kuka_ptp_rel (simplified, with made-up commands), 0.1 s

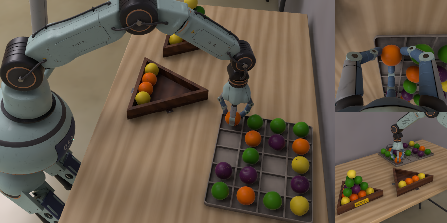R joints -18 50 69 -3 53 50, 579 198 46, 1 0 -100, 87 -49 1, 47, tips 0 -31 146, 27 15 146, -27 16 146. Torso joints 263. Base. Camera 614 -895 1113, -17 69 -70, 97 24 0

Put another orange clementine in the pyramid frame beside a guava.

PTP_REL {A1 -0.13, A2 -0.83, A3 0.28, A4 0.00, A5 0.55, A6 0.10}
GRIP(31.8)
